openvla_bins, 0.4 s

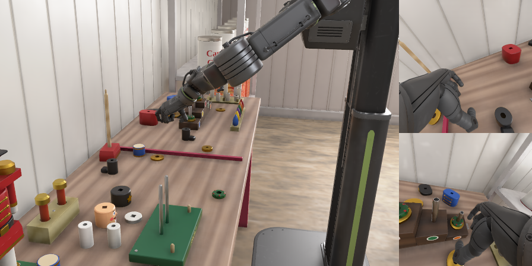R 58 -186 1740, -25 96 11, -69 -26 67, 33, tips 13 8 92, 13 71 93, 5 36 62, -8 34 55, -18 33 49. L -94 -36 1346, -1 77 63, 100 0 2, 33, tips 13 -8 92, 13 -71 93, 6 -37 62, -8 -33 55, -18 -33 50. Base. Camera 507, 1 -94 -34

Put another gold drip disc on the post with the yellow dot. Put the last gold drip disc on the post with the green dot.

146 158 132 128 165 140 104 128 128 128 128 128 128 128 128 128 128 128 128 129 128 129 106 166 70 128 109 123 105 128 128 128 128 128 128 128 128 128 128 127 129 128 128 128 128 128 128
